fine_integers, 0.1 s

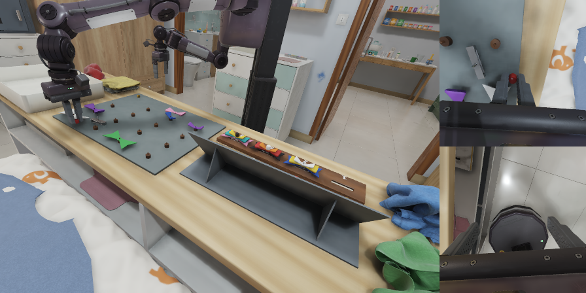R 442 -110 835, 0 0 -100, -26 -96 0, 110. L 594 493 819, 0 0 -100, 58 81 0, 13. Base. Camera 184 1130 1157, -9 -84 -53, -99 3 12
44216,-11018,83517,31129,-4166,-36,11000,59434,49335,81900,-9587,-29903,7,1314,0,0,0

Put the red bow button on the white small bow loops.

44209,-11021,83520,31128,-4166,-29,11000,57868,49390,85292,-9598,-29901,33,726,1,-28,0
